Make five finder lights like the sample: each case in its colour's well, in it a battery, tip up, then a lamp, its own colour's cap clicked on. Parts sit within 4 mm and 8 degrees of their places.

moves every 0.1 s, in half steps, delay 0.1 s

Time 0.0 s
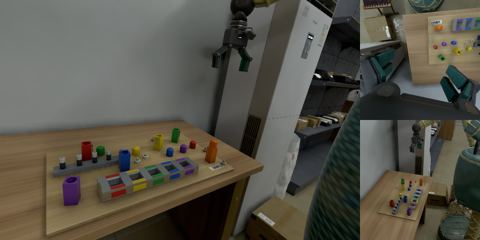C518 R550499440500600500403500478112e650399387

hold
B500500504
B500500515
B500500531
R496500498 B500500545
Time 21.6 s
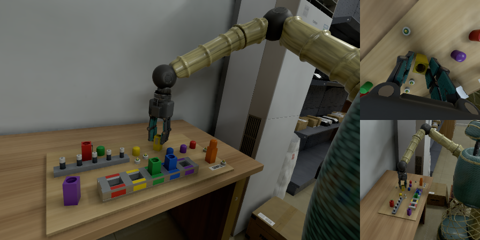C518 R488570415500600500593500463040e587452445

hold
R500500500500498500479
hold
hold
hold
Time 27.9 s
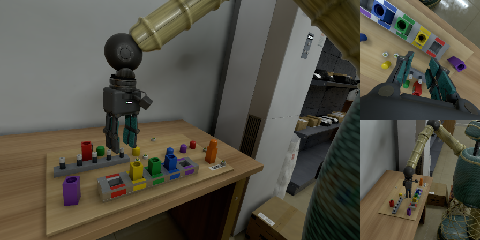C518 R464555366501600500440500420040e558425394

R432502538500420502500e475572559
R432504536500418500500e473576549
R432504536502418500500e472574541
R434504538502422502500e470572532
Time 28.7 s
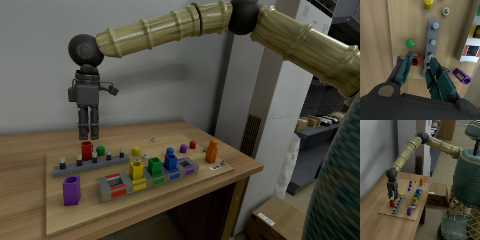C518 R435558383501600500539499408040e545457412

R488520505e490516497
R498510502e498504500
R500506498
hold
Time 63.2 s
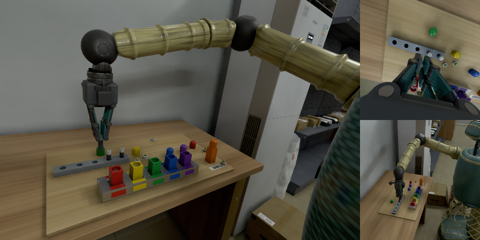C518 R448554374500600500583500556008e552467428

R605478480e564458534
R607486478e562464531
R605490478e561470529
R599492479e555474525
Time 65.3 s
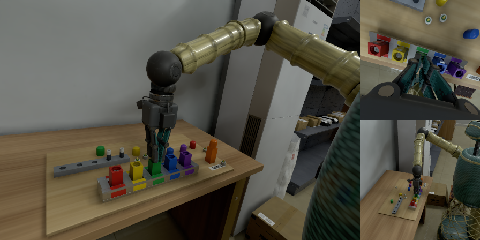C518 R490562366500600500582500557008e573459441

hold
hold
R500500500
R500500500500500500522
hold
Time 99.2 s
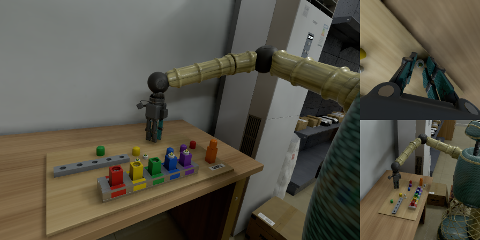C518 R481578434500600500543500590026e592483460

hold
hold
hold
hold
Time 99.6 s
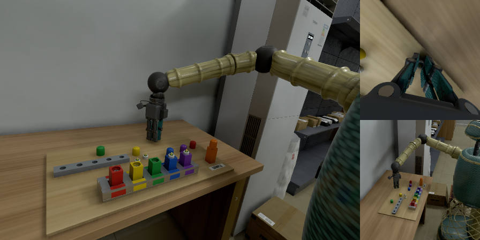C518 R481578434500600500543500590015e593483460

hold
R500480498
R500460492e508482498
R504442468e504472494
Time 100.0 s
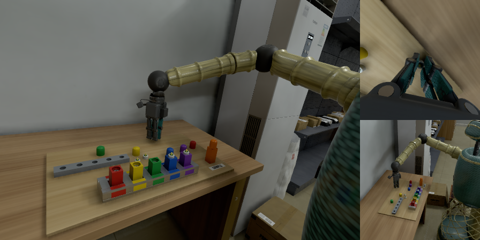C518 R481576434500600500543500590015e593483460

R507434440e503460490
R511440416e495458486
R511456402e487464483
R512472394e479470481
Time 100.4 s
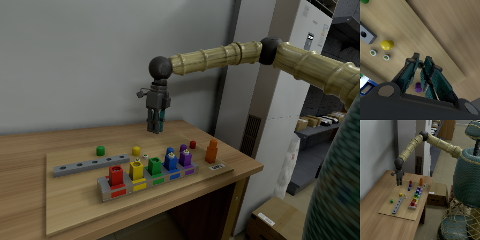C518 R483563420500600501543499590015e593475458

R512478392e475472479
R514484391e471476478
R514486389e467476476
R514488391e461478472
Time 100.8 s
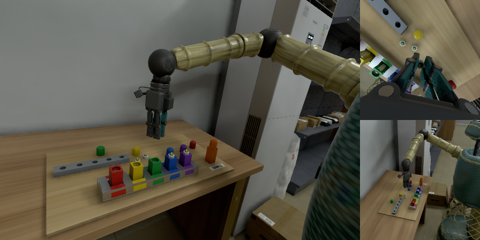C518 R486558396500600501543499590015e588468453

R512490390e460480470
R512492398e460482470
R511496410e461484472
R507506436e471494480
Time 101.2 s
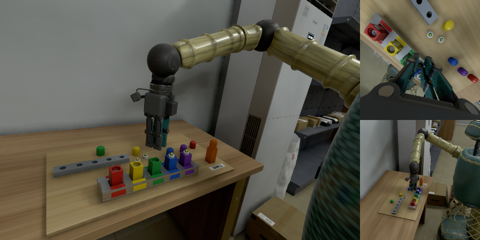C518 R489556374500600501543499590015e579463447

R504514464
R501516486
R500512496
hold
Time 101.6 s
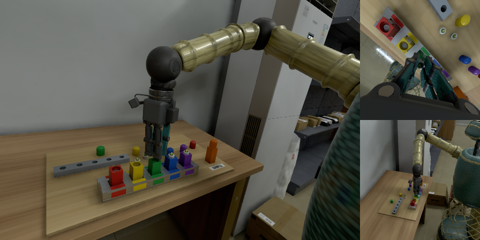C518 R490559367500600500543500590015e574463443

hold
hold
R500506500
R500512500
R500516500
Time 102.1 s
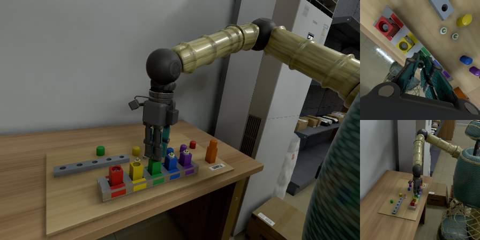C518 R490560366500600500543500590015e574463443

R500512500
R500506500
R500502500
hold
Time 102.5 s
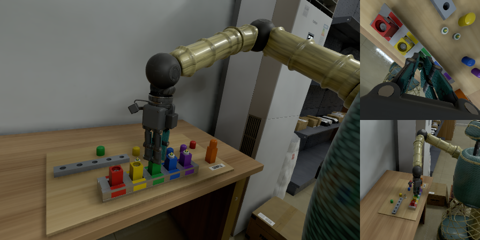C518 R490563367500600500543500590015e573464443

hold
R500500500500500500515
hold
hold
hold
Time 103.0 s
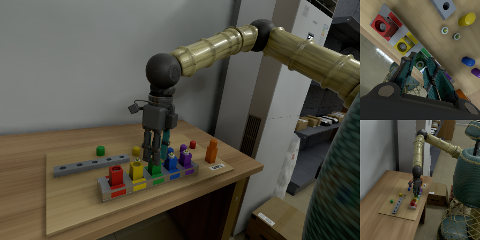C518 R490563367500600500543500590031e573464443

hold
hold
R500484498
R500468500e510488501
R498458506e514488503
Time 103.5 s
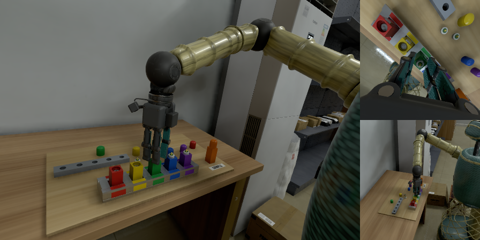C518 R490560366500600500543500590030e573464443

R493462518e516488505
R481476547e519500513
R472492575e523514521
R467508590e523522523
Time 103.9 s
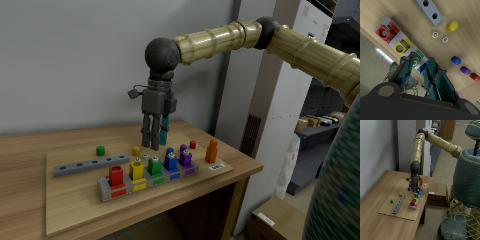C518 R487554374500600500543500590030e577462445

R467518590e517526521
R472536581e511534521
R476554565e501538516
R486562539e493536510
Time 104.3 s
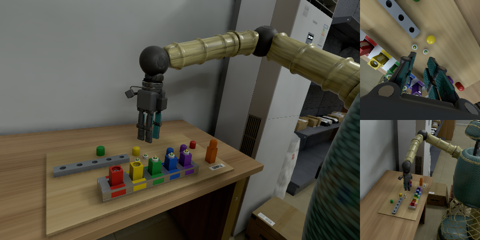C518 R480560392501600500543500590030e581468450

R493552516e492528506
R498534500
R500516498
hold
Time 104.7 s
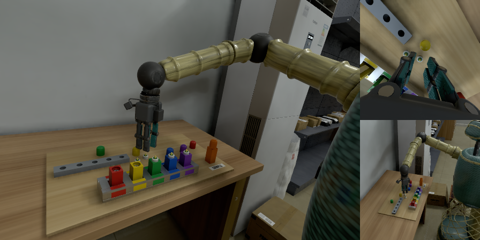C518 R479569396500600500543500590030e579474451

hold
hold
hold
R500514500500500500495
R500528498
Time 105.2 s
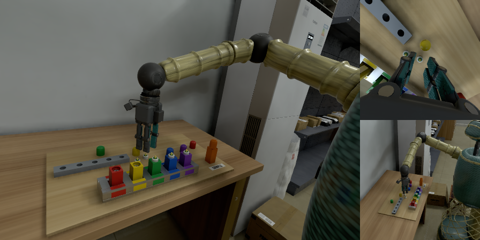C518 R479570396500600500543500590030e579474451

R500534498
R500530500e496518504
R500524500e500518506
R500516500
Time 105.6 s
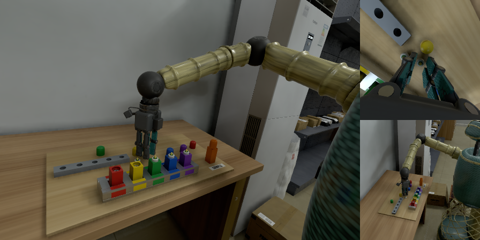C518 R479577396500600500543500590025e577478451

R500508500
hold
hold
R500500500500500500482
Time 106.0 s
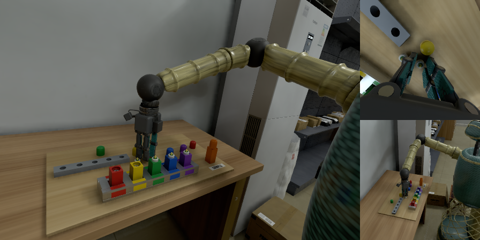C518 R479578396500600500543500590025e577479451

hold
hold
hold
hold
hold
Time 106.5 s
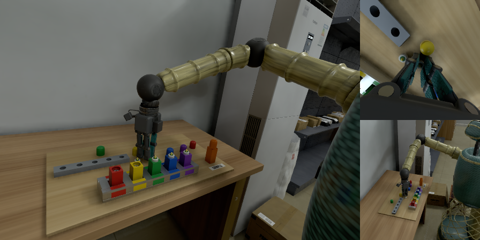C518 R479578396500600500543500590015e577479451

R500482498
R500462496
R501434484e508466494
R500418468e505458488
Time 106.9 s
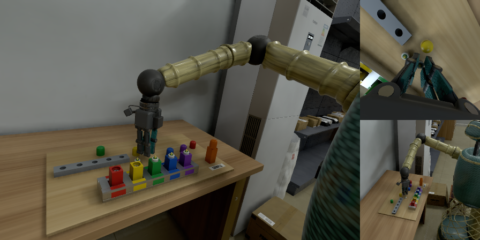C518 R479573395500600500543500590015e578477451

R497424442e489456477
R496444420e474462469
R497466404e462470464
R498480398e454480461
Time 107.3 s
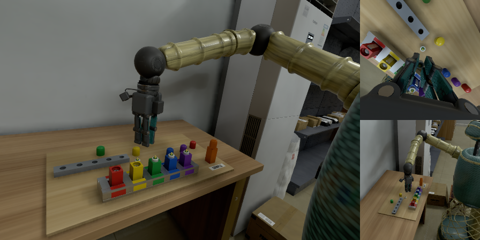C518 R479558381500600500543500590015e576468446

R497490402e454486461
R497498416e458490464
R499508442e469498476
R500514468
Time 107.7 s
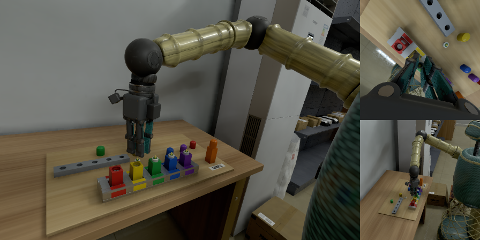C518 R478557361501600501543499590015e566464438

R501516486
R500512496
R500506500
hold
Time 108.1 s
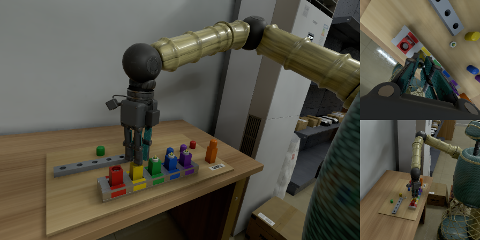C518 R478559359500600500543500590015e563465436

hold
hold
R500506500
R500512500
R500514500
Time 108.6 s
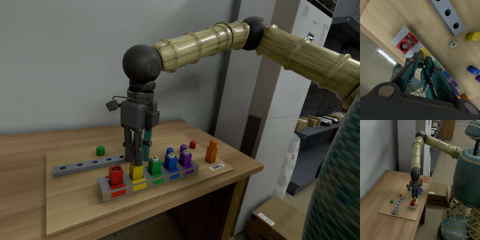C518 R478560359500600500543500590015e562465436

R500512500
R500508500
hold
hold
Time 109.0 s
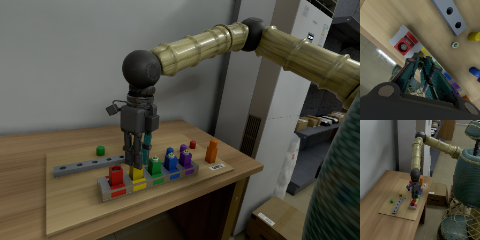C518 R478563359500600500543500590015e562466436

R500498500500500502515
hold
hold
hold
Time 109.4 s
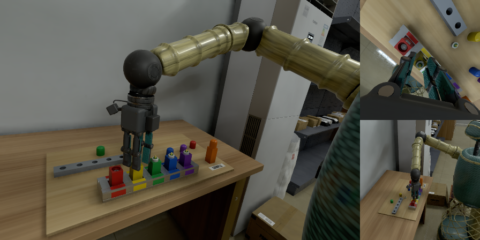C518 R478563359500600500543500590030e562466436

hold
hold
R500486498
R500470500e506492500
R500460506
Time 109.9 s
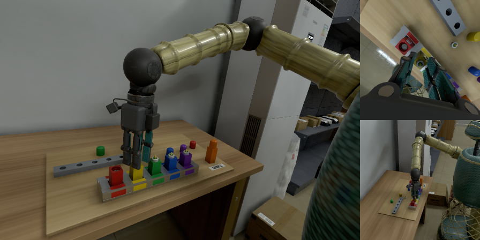C518 R478560359500600500543500590030e562465436

R497462516
R492474544500492498500
R488490573500484498500e530514530
R485506591500480500500e534530540
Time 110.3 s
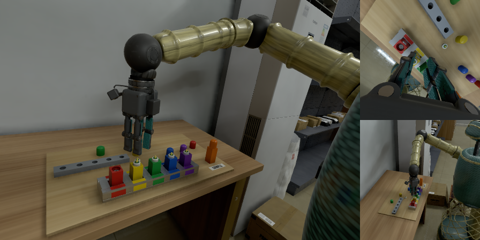C518 R478554363500600500541500591030e566463438

R485518593500476500500e530536538
R488540577500476500500e520540531
R491558558502478500500e511542523
R494560534502486500500e499540514
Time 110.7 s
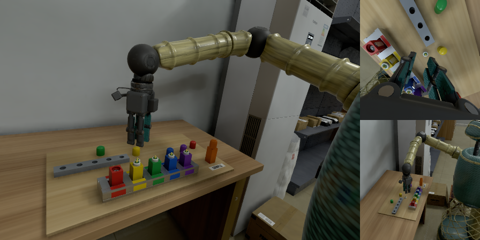C518 R474560384500600499523500597030e572470446

R497550514e494528506
R500532502
R500516498
R500504498
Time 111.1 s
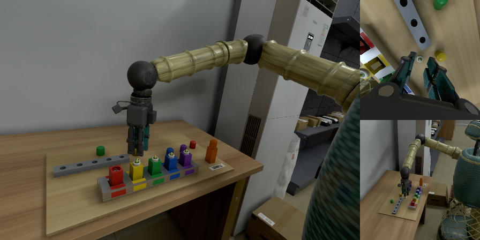C518 R474569387500600500519500598030e572477447

hold
hold
R500512500500498500495
R500528500
R500534500
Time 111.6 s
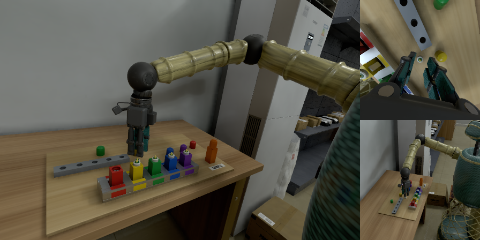C518 R474570387500600500519500598030e571477447

R500530498
R500524498e498518504
R500516500
R500508502
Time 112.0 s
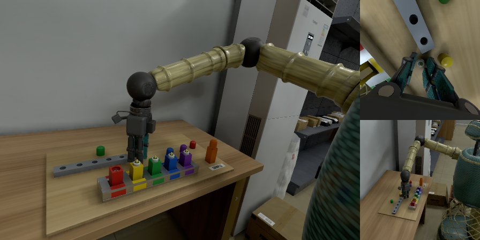C518 R474577387500600500518500598025e570481447

hold
hold
hold
R500500500500500500482
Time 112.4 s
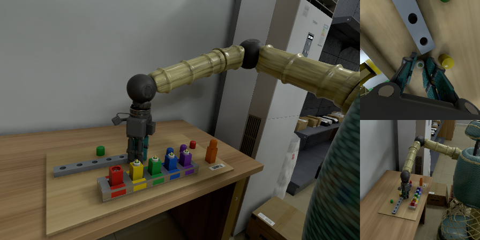C518 R474578387500600500518500598025e570482448

hold
hold
hold
hold
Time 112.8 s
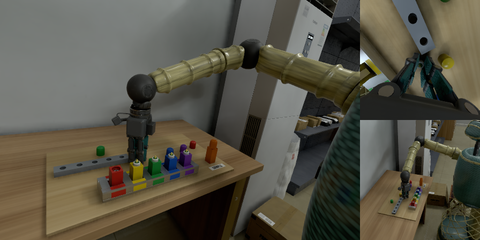C518 R474578387500600500518500598015e570482448

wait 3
R500482498
R500462496
R499434484e506466494
R496418470e499460486
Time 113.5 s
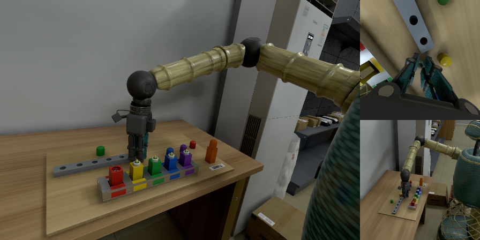C518 R474574387500600500518500598015e570479447

R489426445500500500500e481460473
R484444421e466466462
R481464407e452476455
R481480401e447484451
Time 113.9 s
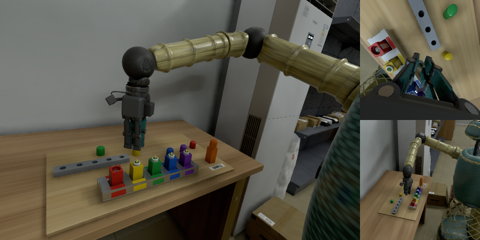C518 R472559375500600500518500598015e567471442

R481490405e447490451
R484498417e454496457
R489506441e468502470
R496516468
